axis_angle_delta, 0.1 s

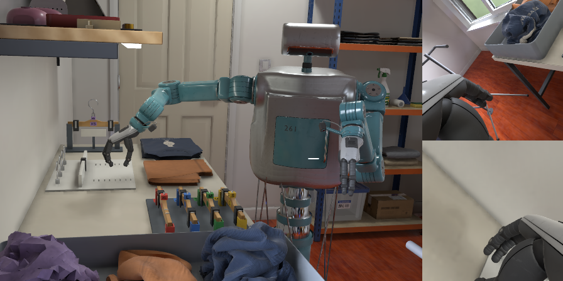R 358 -633 116, 2 -5 -100, 37 -93 5, 34, tips 15 22 124, 24 71 125, 6 71 125. L 544 118 163, 0 0 -100, -100 0 0, 96, tips 15 12 123, 21 -106 124, 4 -106 125. Base. Camera 1860 -55 548, -96 -16 -21, -17 98 4

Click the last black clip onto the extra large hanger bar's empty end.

right position: -3.3 -4.4 -0.3; rotation: 0.97 0.15 0.17 0.2; gripper: 3.5; thumb: 0.0 -0.1 0.0; index: 0.0 0.0 0.0; middle: 0.0 -0.1 0.0
left position: 0.0 0.0 0.0
base: 0.0 0.0 0.0
